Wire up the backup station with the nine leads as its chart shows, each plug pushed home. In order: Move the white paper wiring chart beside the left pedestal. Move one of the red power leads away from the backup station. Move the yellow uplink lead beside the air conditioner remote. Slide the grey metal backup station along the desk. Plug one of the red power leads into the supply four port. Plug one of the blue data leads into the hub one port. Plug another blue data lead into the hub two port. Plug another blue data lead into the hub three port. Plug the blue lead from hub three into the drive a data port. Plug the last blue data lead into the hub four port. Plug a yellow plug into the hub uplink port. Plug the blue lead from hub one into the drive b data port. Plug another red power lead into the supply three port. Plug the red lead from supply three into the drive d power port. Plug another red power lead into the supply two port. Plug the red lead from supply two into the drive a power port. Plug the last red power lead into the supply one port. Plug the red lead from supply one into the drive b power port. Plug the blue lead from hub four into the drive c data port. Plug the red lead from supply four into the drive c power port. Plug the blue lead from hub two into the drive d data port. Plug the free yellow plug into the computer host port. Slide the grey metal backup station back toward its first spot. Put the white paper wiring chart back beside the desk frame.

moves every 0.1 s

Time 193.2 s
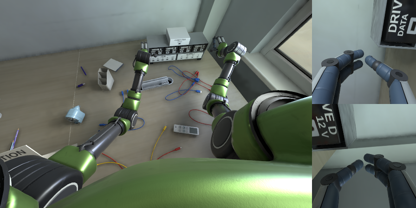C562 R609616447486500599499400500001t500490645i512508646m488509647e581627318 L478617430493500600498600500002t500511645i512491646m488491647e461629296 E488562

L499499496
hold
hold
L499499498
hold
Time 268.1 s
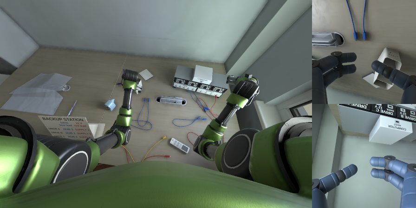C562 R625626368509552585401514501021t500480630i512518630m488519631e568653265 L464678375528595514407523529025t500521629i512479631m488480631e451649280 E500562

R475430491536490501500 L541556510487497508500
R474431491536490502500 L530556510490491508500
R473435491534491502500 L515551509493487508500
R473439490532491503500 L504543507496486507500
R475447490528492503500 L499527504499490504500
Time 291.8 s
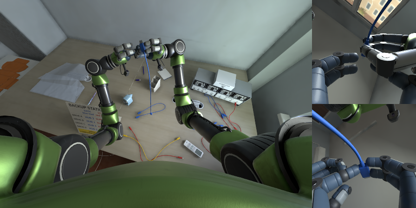C562 R488560338460439431587452492011t500485628i512511630m488516630e542633305 L480563344575440473556537574020t500519629i512482630m488482631e440647283 E500562

L460522508502482506500
R501500497502501500500 L457520507503474509500
R503500495506504499500 L455517507504468511500
R505501494510507498500 L454515509504464513500
R507502493513509498500 L454513510504462513500
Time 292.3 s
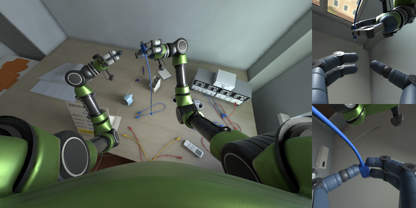C562 R488561337456446429586452483011t500485628i512511630m488516630e543633306 L460572350588453508512538592020t500519629i512482630m488482631e435651273 E500562

R508503492516510497500 L453512512503461513500
R510504491518512497500 L451512513503460513500
R510505489520512496500 L449512514503460513500
R511506488520513496500 L446511514503460514500
R512506487520512496500 L443510513503461514500
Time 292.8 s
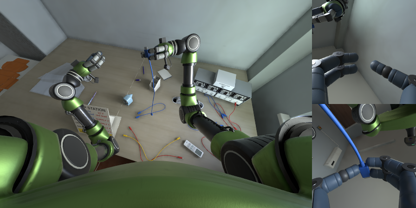C562 R492564333440470426578457454011t500485628i512511630m488516630e548634306 L436579357575470559449530581020t500519629i512482630m488482631e435653262 E500562

R513506486520512496500 L440510511503461514500
R513505486518511497500 L439510509503461515500
R513504486516509497500 L439510506502461517500
R512503486513507498500 L440509503502463518500
R510501488509505499500 L443508499502465518500
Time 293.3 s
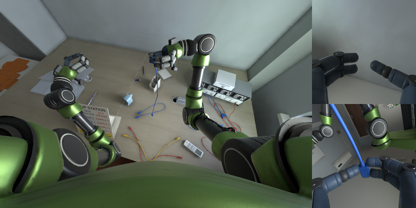C562 R497566328429490431568467435011t500485628i512511630m488516630e552636304 L410583361540481590410511543020t500519629i512482630m488482631e438655256 E500562

R508500490505503500500 L451506497501469518500
R507499491504502500500t500508497i500491495 L460505495500474517500
R507499492503502500500 L473503496500482513500
R507499493503502500500 L486501497500490507500
R506499494 L496500499
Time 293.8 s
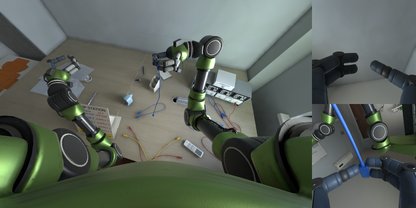C562 R500567324425495434565472429011t500485629i512511630m488516630e555637303 L392586360510487599401489508020t500519629i512482630m488482631e440655253 E500562

hold
hold
hold
hold
hold
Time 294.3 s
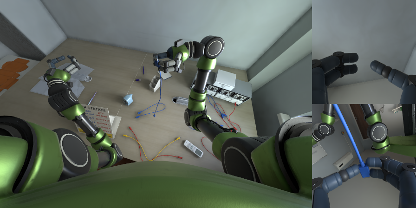C562 R500567324425495434565472429011t500485629i512511630m488516630e555637302 L392586360509487599401489508020t500519629i512482630m488482631e440655253 E500562

hold
hold
hold
hold
hold
